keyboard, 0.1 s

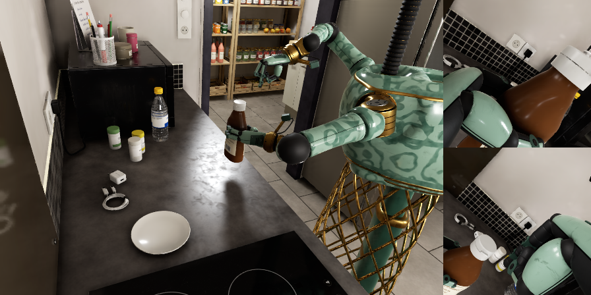R 141 289 926, -36 93 -10, -90 -38 -24, 0, tips 18 37 68, 15 40 105, 5 37 63. L 73 424 882, -47 7 88, 88 0 47, 45, tips 12 -7 104, 18 -65 106, 3 -65 105. Camera 596, 3 49 87, 100 -6 0

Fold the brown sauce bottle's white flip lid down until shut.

L> x15
